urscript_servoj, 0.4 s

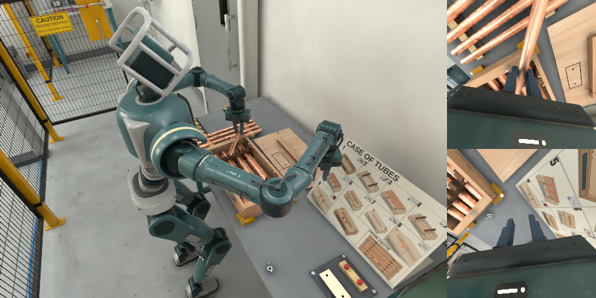R joints 81 60 -76 88 85 -97 -35, 492 -365 183, -1 0 -100, 89 -46 -1, 30. L joints 75 31 -82 111 -102 96 -53, 398 89 131, 1 2 -100, 75 -66 -1, 18. Torso joints 391. Base. Camera -55 -860 941, 27 70 -66, 90 -42 -8
servoj([1.4112, 1.0431, -1.3306, 1.5444, 1.4915, -1.6842, -0.6085]) # right
rq_move(185) # right
servoj([1.3103, 0.5479, -1.4274, 1.9392, -1.7889, 1.6746, -0.9274]) # left
rq_move(213) # left
set_torso([0.391])
set_base([0.000, 0.000, 0.0000])

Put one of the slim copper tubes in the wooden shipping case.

servoj([1.2957, 0.3079, -1.4333, 1.7825, -1.8235, 1.6922, -0.5498]) # left
rq_move(234) # left
set_base([0.000, 0.000, -0.0001])
